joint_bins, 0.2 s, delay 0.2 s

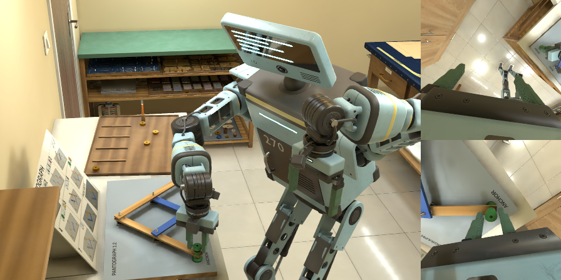R joints 104 -8 -84 58 79 -91 -147, 531 88 69, 0 0 -100, -53 85 0, 33. L joints 2 132 34 84 128 -99 18, 452 418 388, 0 0 -100, 0 -100 0, 110. Torso joints 443. Base. Camera 1245 1063 1067, -54 -70 -47, -79 61 1

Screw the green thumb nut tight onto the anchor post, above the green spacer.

128 128 128 128 128 128 129 36 128 128 128 128 128 128 128 255 128 128 128 128
